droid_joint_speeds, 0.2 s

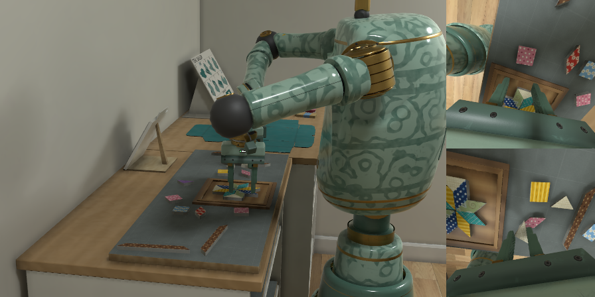R joints 96 39 -117 125 96 -82 92, 350 -156 71, 1 -1 -100, 36 -93 1, 25. L joints 81 28 -99 120 99 -99 40, 345 79 71, 1 0 -100, 100 9 1, 46. Torso joints 348. Base. Camera 179 1568 594, 14 -95 -27, -99 -15 1

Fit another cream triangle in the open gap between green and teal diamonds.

[-0.07, -0.83, 0.12, -0.56, 0.20, 0.05, 1.30, 0.81, -0.09, 0.47, -0.05, 0.23, -0.19, 0.10, -0.09, 0.58, 0.000, 0.000, 0.000, 0.00]
